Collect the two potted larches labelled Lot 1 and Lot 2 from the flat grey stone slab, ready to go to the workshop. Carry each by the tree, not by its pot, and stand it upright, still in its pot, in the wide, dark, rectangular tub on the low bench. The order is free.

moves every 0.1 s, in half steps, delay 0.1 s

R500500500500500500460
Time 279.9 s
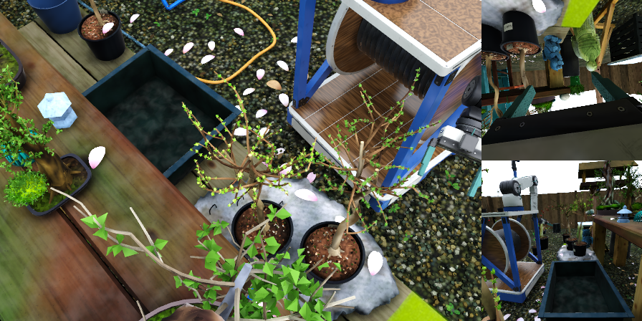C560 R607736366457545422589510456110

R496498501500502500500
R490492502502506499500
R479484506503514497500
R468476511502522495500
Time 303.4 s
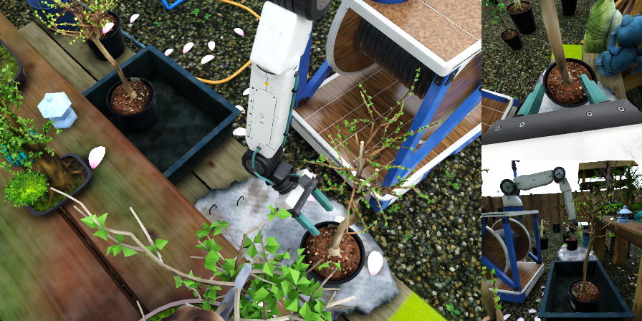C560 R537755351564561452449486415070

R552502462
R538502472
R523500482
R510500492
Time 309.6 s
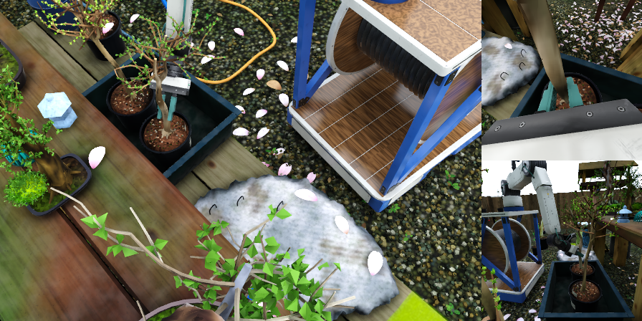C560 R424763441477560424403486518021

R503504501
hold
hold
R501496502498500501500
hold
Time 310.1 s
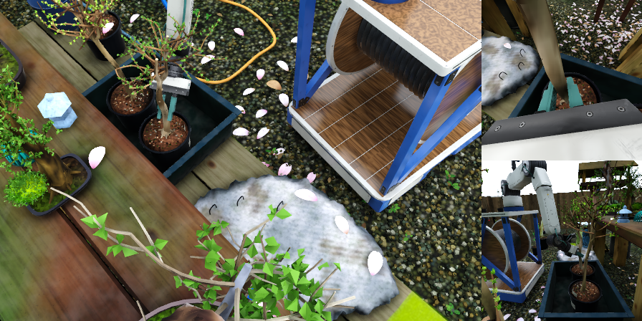C560 R424763441477560423403486518021

R500496500
hold
hold
hold
R501494502
hold
hold
hold
R501494502
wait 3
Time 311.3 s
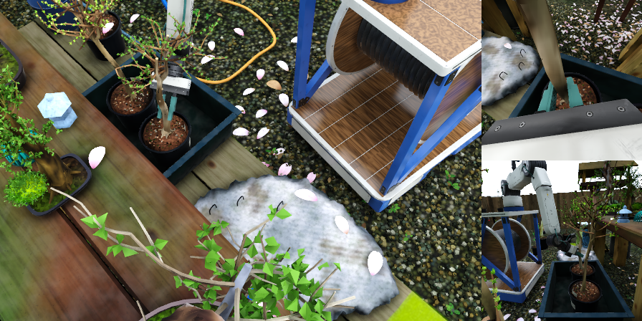C560 R424763441477560423403486518021

R500500500500500500540
R500500500500500500540
R500500500500500500540
R500498500500500500540
R502500499500500500525
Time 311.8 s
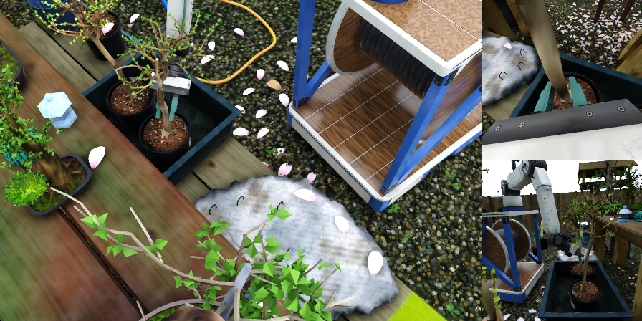C560 R424763441477560423403486518059

hold
hold
hold
hold
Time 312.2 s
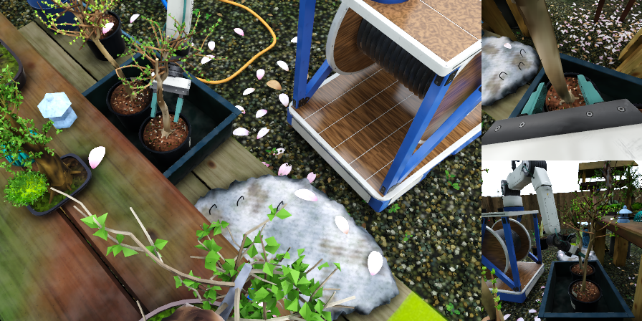C560 R424763441477560423403486518061

hold
R501500504
R504504511
R508506525501500497500
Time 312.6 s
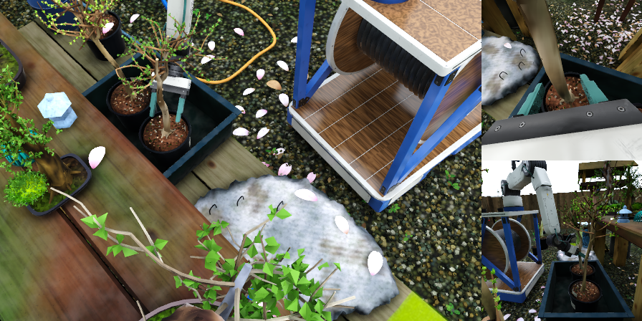C560 R425763442477560423403486518070

R513504549
R517498569500500500500
R521494584
R523494590
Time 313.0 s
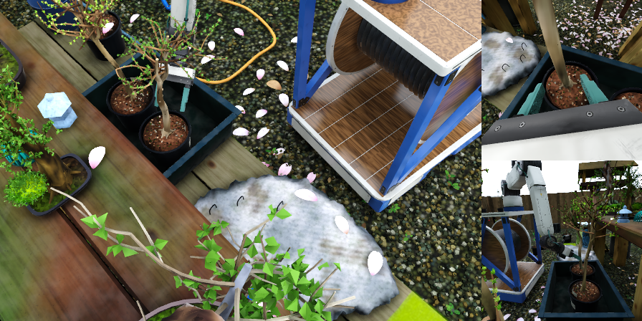C560 R428764454478561424403487518070

R522494586
R516494573
R512496551
R508498531
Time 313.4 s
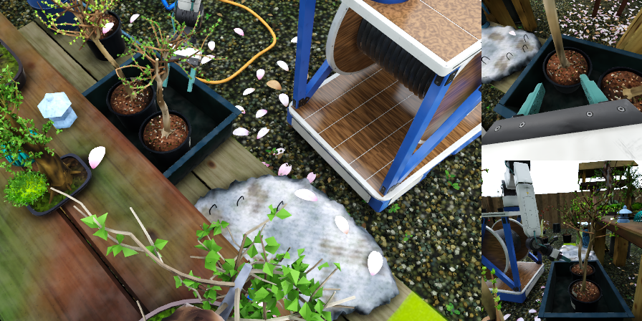C560 R432762472477560424403487518070

R503500514
hold
hold
hold
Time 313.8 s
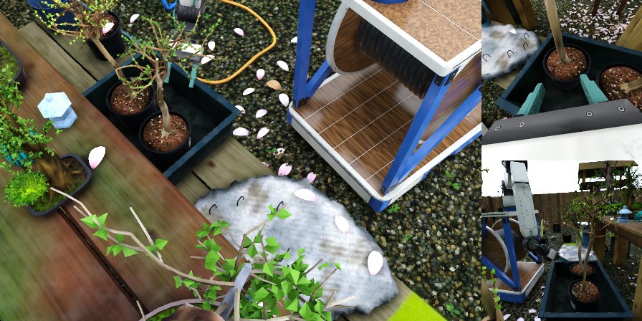C560 R433762474478561424403487518070

hold
hold
hold
hold
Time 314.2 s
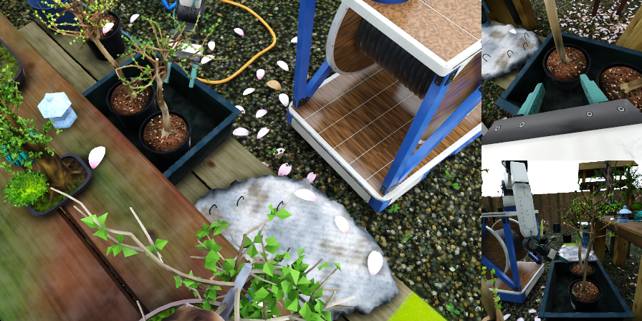C560 R433762474478561424403487518070

hold
hold
hold
hold
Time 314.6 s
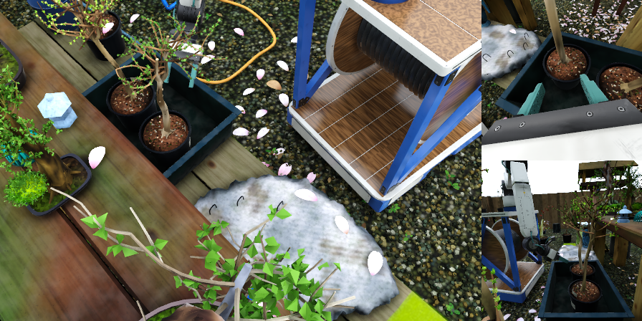C560 R433762474478561424403487518070

done
